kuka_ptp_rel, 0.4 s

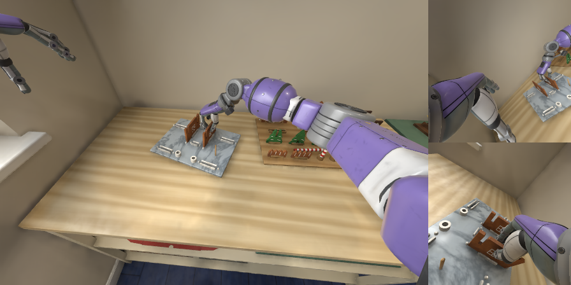R joints 89 44 -65 69 85 -53 -25, 636 -236 75, 1 0 -100, 76 65 1, 3, tips 14 37 124, 23 55 125, 6 56 125, -10 44 55. L joints 107 33 -39 70 82 -80 -21, 650 151 374, 17 -20 -97, -63 74 -26, 96, tips 15 12 123, 21 -106 124, 4 -106 125, -13 -107 122. Torso joints 428. Base. Camera 161 -35 511, 64 -30 -71, -43 -91 0

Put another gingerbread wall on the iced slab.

R: PTP_REL {A1 -0.16, A2 -0.27, A3 0.00, A4 -0.38, A5 -0.02, A6 0.20, A7 -0.22}
R: GRIP(5.7)
R: SET_thumb({thumb_x -1.5, thumb_y -14.5, thumb_z 5.1})
R: SET_index({index_x 1.4, index_y 8.0, index_z 2.6})
R: SET_middle({middle_x 0.4, middle_y 6.9, middle_z 2.7})
